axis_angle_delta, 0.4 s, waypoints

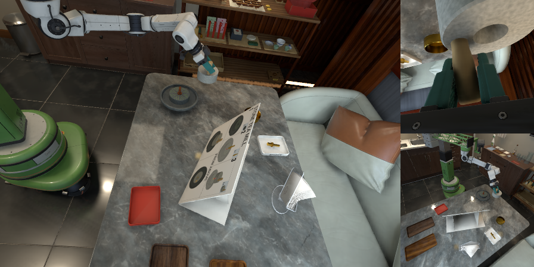R 982 -249 202, 65 -25 -72, 40 92 5, 28. Base. Camera 509 -1040 805, 33 54 -78, 92 -37 13

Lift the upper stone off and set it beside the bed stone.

position: 2.4 0.5 -5.8; rotation: 0.86 -0.47 0.20 0.7; gripper: 0.0
base: 0.0 0.0 0.0
